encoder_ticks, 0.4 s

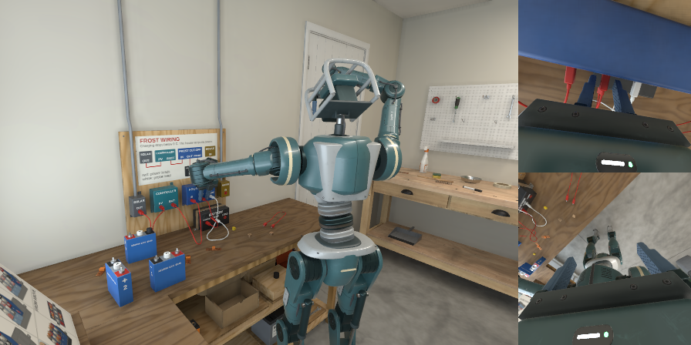R joints 159 21 -114 81 -30 107 -126, 337 -103 638, 0 0 -100, 0 -100 0, 110. L joints 59 66 -64 85 63 -71 47, 534 475 183, 31 17 -93, 47 -88 -1, 31. Torso joints 493. Base. Camera -898 559 654, 94 -26 -22, -26 -97 3
3852,2292,746,2965,1710,3270,619,110,2718,2800,1318,3013,2761,1235,2585,31,493,0,0,2048

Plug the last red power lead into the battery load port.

3853,2293,746,2966,1710,3270,619,110,2724,2806,1323,3032,2762,1217,2599,36,493,0,0,2048
